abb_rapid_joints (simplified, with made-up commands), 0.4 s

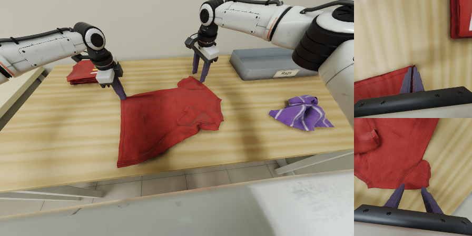R joints 98 18 -104 51 98 -79 -79, 653 -180 60, 15 -2 -99, 92 37 14, 58. L joints 92 30 -97 71 91 -82 -49, 587 197 23, 7 0 -100, 100 0 7, 4. Torso joints 270. Base. Head -7 54. Camera 142 -9 429, 58 -7 -81, -12 -99 0
T_ROB_R: MoveAbsJ [98.2,17.8,-104.4,51.1,97.9,-78.8,-79.2], v10, fine, tool0;
T_ROB_R: g_MoveTo 57.9;
T_ROB_L: MoveAbsJ [92.3,29.6,-96.6,70.8,90.9,-82.3,-49.1], v10, fine, tool0;
T_ROB_L: g_MoveTo 4.4;
Set_torso [270.1];
Set_base [0.0,0.0,0.0];
Set_head [-6.9,54.4];

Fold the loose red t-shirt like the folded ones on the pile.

T_ROB_R: MoveAbsJ [101.3,27.1,-106.5,69.1,99.4,-79.9,-65.4], v200, fine, tool0;
T_ROB_R: g_MoveTo 68.4;
T_ROB_L: MoveAbsJ [92.4,29.6,-96.6,70.8,90.9,-82.4,-49.0], v10, fine, tool0;
T_ROB_L: g_MoveTo 6.3;
Set_torso [269.3];
Set_base [-0.1,0.0,0.0];
Set_head [-6.7,54.3];
